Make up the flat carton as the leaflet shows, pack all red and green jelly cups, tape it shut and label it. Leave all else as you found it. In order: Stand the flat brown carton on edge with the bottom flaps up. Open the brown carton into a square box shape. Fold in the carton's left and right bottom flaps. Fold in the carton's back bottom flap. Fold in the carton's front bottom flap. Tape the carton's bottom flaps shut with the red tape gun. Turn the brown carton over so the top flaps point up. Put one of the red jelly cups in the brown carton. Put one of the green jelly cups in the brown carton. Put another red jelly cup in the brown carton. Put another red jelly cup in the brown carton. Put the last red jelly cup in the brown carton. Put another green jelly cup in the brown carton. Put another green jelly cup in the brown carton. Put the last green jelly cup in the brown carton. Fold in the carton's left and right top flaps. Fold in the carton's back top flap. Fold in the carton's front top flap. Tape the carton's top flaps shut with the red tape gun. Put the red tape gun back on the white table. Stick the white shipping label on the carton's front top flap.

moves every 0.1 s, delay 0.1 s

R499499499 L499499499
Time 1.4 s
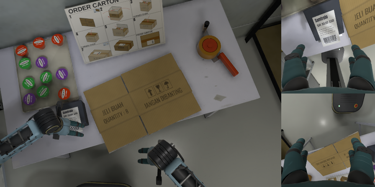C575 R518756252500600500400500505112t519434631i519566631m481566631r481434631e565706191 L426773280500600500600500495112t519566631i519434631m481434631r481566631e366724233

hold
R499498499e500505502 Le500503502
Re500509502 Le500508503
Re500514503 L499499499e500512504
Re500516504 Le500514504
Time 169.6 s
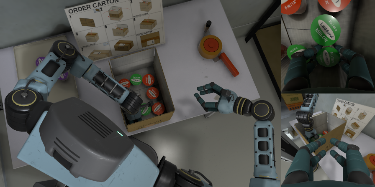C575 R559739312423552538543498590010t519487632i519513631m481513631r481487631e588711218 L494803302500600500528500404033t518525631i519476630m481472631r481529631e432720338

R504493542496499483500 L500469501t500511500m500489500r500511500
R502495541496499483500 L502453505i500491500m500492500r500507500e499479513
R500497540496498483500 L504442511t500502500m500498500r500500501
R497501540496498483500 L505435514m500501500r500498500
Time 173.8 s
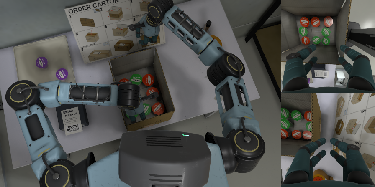C575 R503752372475597496460493591010t519487632i519513631m481513631r481487631e571705321 L498749298507600506533504406058t518537631i519463631m481462631r481537631e418694287

B499476546
B499481535
B499487524
B499493512
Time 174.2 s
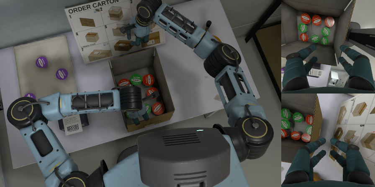C575 R495752371476597494450493586010t519487632i519513631m481513631r481487631e568705327 L499749297506600507543504410058t518537631i519463631m481462631r481537631e420694278

hold
hold
hold
hold
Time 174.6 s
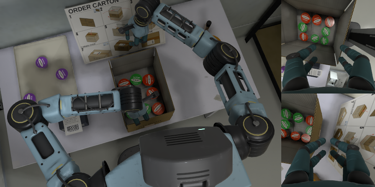C575 R495752371476597494450493586010t519487632i519513631m481513631r481487631e569705328 L499749296506600507543504410058t518537631i519463631m481462631r481537631e421694277

hold
R503506498 L502506497t500503500i500498500m500498500r500503500
R505512497 L503512495500501500500t500514500i500486500m500486500r500514500
R504514497 L502514496t500526500i500474500m500475500r500526500
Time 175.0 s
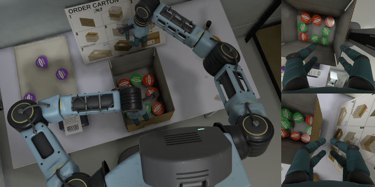C575 R495754371476597494450493586010t519487632i519513631m481513631r481487631e569706327 L499751296506600507543504410064t518541631i519460632m481460631r481540631e421695277

R503513497 L501512498m500477500
R501519497 L500517501501500500500
R502525494500501500500 L499524504502500501500
R505520481498501499500 L496519513504500502500i500498499
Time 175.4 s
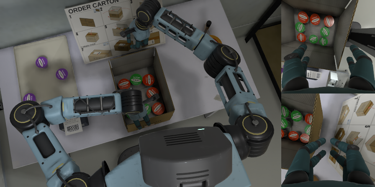C575 R496760370476597493450493586010t519487632i519513631m481513631r481487631e570709326 L499757296506600508543505410109t518563631i519438632m481438631r481562631e421698277

R509509469497500499500 L494509522506500503500
R511505459496500498500 L493501528509500504500
R512507458495500498500 L493500530510500505500
R510513462496500498500t499498500 L493504529511500506500
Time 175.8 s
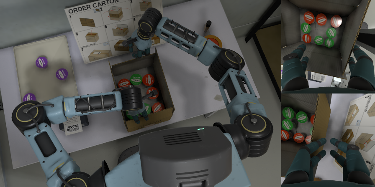C575 R499764359478597490450497587008t519489631i519513631m481513631r481487631e577714324 L497759305502599516542514410112t518566630i519437631m481437631r481564631e422698277

R509517468 L493508528510499507500t501496501e508496508
R506520477t499496500 L494513526507499506500t501495502
R505521484 L495518523503499504500t501494502r500498501
R503520490t500496501 L495523521496499500500r500497501
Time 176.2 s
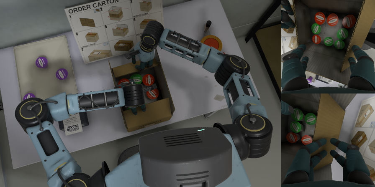C575 R501769350479597488450500587009t518488630i519513631m481513631r481490630e581718321 L494763314495597523541523412112t518566630i519437631m481437631r481565630e425698280

R502518494r500496502 L495528518490499497500t501494502
R501513497r500494502 L496530516485499496500t501494502r500496501
Rt501500500r500493503 L497531513484499496500t501494502
R501503500t501501500r500492503 L498527508487499497500t501494502
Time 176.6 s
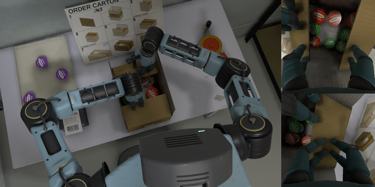C575 R502774348479597488450500587011t518485631i519513631m481513631r481491629e582719320 L493773319498600508542508409111t519564631i519437631m481437631r481564631e428702280

R502495501501499501500e503495503 L499522504492499497500r500497501
R506471505503497506500t500501500r500496502 L499516501496499498500
R511448508507493511500r500501500 L500512500
R517435510509490516500r500503499 L500510499
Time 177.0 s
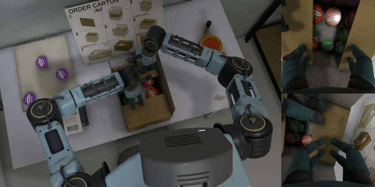C575 R503766349474596490447494585010t519486631i519513631m481513631r481484632e586717321 L493778320500600501542501409109t519562631i519437631m481437631r481562631e430704280

R521435508511488520500 L500509500t500497501
R528449499514484526500
R536466489517481531500 L500503499m500499500
R543483480520477536500 Lt499498501
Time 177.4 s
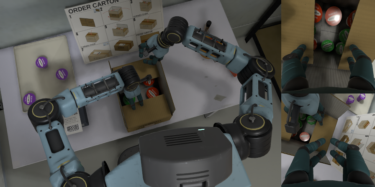C575 R513747349445583499439460569010t519487631i519513631m481513631r481487631e607714316 L493780320501600500542500409108t519561632i519437631m481438631r481562631e430705280

R546491475521476539500 Lt499499501m500498500r500499501
R543497471522475540500 Lm500498500
R538500468523476540500 Li500499500
R529504462524477540500 Lt500501500r500501500
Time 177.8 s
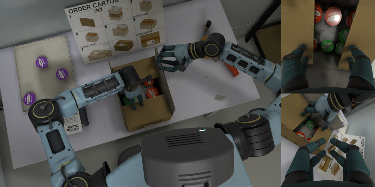C575 R527745338414550494452420536010t519487631i519513631m481513631r481487631e632706296 L493780320501600500543500410108t518561632i519437631m481437632r481562632e430705280

R521507456524477540500 Lm500498499
R515509450523477541500e497541453 Lt500501499
R510510450522478539500e485549459 Lt500501500i500502501m500499500
R499510461515485529500e481541473 Lt500497501i500508503m500506502r500493502
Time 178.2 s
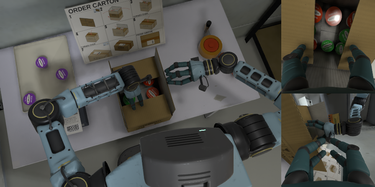C575 R531747324403515480483402507010t519487631i519513631m481513631r481487631e633716280 L493780320501600501543500410109t518562632i519437631m481438632r481563632e430705280

R486510475508492516500 Lt500493502i500514504m500512503r500487503
R476511486 Lt500492502i500515503m500514503r500485503
R473511491501499500500 Lt500492502i500514503m500514503r500486503
R473513492502500494500 Lt500496500i500508501m500509501r500491501
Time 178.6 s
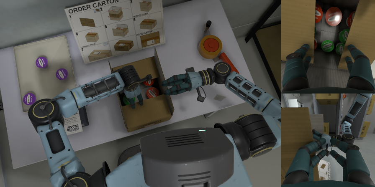C575 R526750317404503474497400499007t519490630i519513631m481513631r481490630e627725277 L493780320501600501543500410091t518555634i519448634m481447634r481554634e430705280

R474517492503500487500r500497501 Lt500500499i500501500m500501500r500497500
R479526493506500478500t500495502r500495502 Lt500503499i500496499m500496499r500502500
R486535496508500471500t500493502r500493502 Lt500505499i500494499m500494499r500504499
R495542499509500467500r500492503 Lt500508498i500485496m500485496r500513497
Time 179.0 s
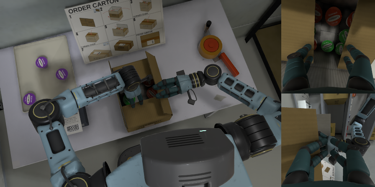C575 R518758315407524474477403494005t519492629i519513631m481513631r481492629e627724283 L493780320501600501543500410092t518556633i519448634m481448634r481553634e430705280

R503544501510501465500t500491503r500491503 Li500484495m500485495r500514496
R508538502510501467500r500492503 Li500485495m500485495r500514495
R510529502509501471500t500493502r500492502 Li500490496m500490496r500510496
R508518502506501480500t500493502r500492502 Lr500507497
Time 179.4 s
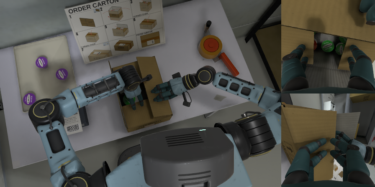C575 R521772316425563480440422483008t519489630i519513631m481513631r481489631e627719291 L493780320501600501543500410112t518562631i519432629m481432629r481567629e430705280

R505511501503500488500r500492502 Lt500502500i500499500r500501500
Rt500492503r500491502 Li500504502m500502501r500496502
Lt500502499i500506502m500505502r500494502
Rt500491503r500491503 Lm500506503
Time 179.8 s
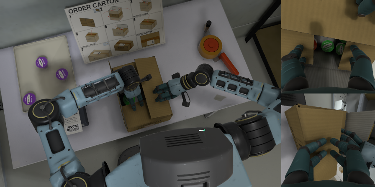C575 R522774316429568481434427482008t519489630i519513631m481513631r481488630e627718293 L493780320501600501543500410112t518563632i519433630m481432629r481566630e430705280

Rr500491503 Li500505502r500497501
Lm500505502
Rt500491503r500491503 Li500504502m500505502r500497501
L500500498t500494500i500509501m500509501r500491501
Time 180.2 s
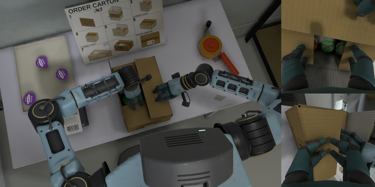C575 R522774316429568481434427482009t519488631i519513631m481513631r481487631e627718293 L493780320501600501543500410112t518564631i519435631m481434630r481565630e430705280

R498504497t499491503 L500495498t500487501i500513501m500514501r500486501
R497507496500501500500 L500487498500501499500t500487500
R497509496 L502466499503506493500t500487500i500511500m500512500r500487500e484484496
R498510496 L504445499505511485500t500489500i500510500m500511500r500488500
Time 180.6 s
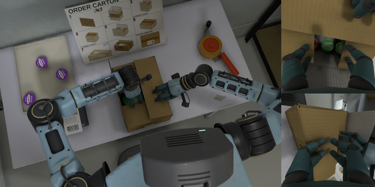C575 R521775316429568482434427482010t518487632i519513631m481513631r481486631e626719292 L493776320503600501541500409087t518550631i519447632m481447631r481552631e428703280

R499509497t500492502 L502433497508513478500t500488500i500510499m500512500r500488500
R499508497 L497434494509512475500t500488500i500511500m500512500r500488500
Rr500493502 L487445487510509471500t500488500i500511500m500512500r500488500
L477459480509506468500t500488500i500512500m500512500r500488500
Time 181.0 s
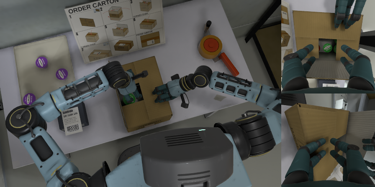C575 R521777316429568482434427482010t518487631i519513631m481513631r481487631e626719292 L493754319530595509528500404061t518536631i519459631m481460631r481539631e414697270

R499505497t501492502 L469473474509503466500t500488500i500512500m500512500r500488500
L465483472509501465500t500488500i500512500m500512500r500488500
Rt501491502 L464493471509501464500t500489500i500512500m500512500r500488500
L464501472509500464500t500495500i500512500m500512500r500489500
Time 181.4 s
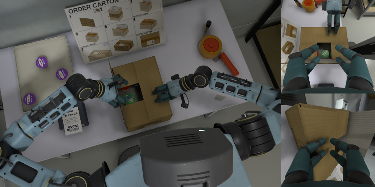C575 R521777316429568482434427482009t518487631i519513631m481513631r481487631e626719292 L483746310566574517525500403034t518522631i519472631m481473631r481526631e400698241

L466509475509500464500t500496500i500506500m500506500r500494500
L471515479509499465500i500506500m500505500r500496500
Rt501491502 L485525488510499465500t500493498i500509497m500509497r500491497
L500532496510499466500t500484494i500524490m500524490r500476490
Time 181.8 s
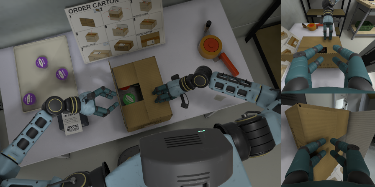C575 R521777316429569482434427482009t518487631i519513631m481513631r481487631e626719292 L474750303589539522524500403021t518517631i519481631m481482631r481518631e399700225

L518526503507499476500t500501500i500501500m500501500r500499500e518546505
Rt502491503 L531514507m500495502r500506502e518540506
L538506509501499496500m500489504e516531506
L539506509m500493502
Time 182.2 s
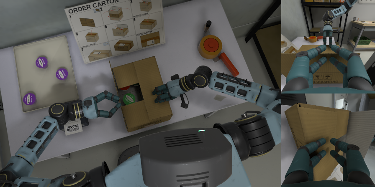C575 R521777316429569482434427482009t519487631i519513631m481513631r481487631e626719292 L482756305595517525525500403017t518517631i519484630m481487630r481514630e405714227

L538512509m500494502
L538517509m500493502r500505501
Rt500490503 L535522508m500493502r500505502
L531524507m500493502r500505502
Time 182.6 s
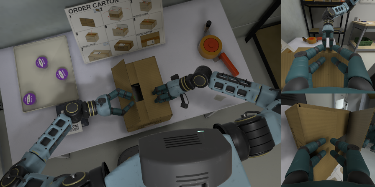C575 R521777316430569482434427482010t519487631i519513631m481513631r481487631e626719292 L494761308595517525526500403020t518518631i519482631m481484630r481517630e410722231

L528524506m500493502
L527523506
Rr500492503 L527521506r500503501
L526520506500500501500m500498501
